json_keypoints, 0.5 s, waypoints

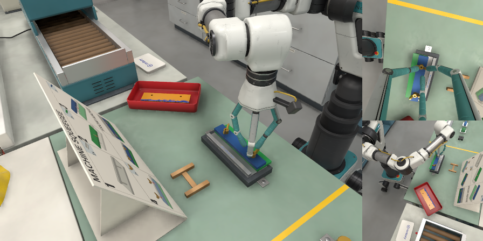R 610 3 924, 0 0 -100, 91 -42 0, 24, tips 0 -18 199, 16 9 199, -16 9 199. Camera 1009 277 1427, -43 -62 -66, -78 62 -7
{"arm": {"points": [610.5, 3.0, 1044.3, 590.4, 12.5, 924.3, 630.1, -5.7, 924.2], "thumb": [0.0, -18.1, 199.5], "index": [15.7, 9.4, 199.4], "middle": [-16.1, 8.9, 199.2]}}

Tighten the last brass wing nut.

{"arm": {"points": [610.6, 3.2, 1027.4, 588.1, 2.2, 907.6, 632.0, 5.1, 907.3], "thumb": [0.0, -17.5, 199.1], "index": [15.5, 9.5, 199.2], "middle": [-15.9, 8.5, 199.0]}}
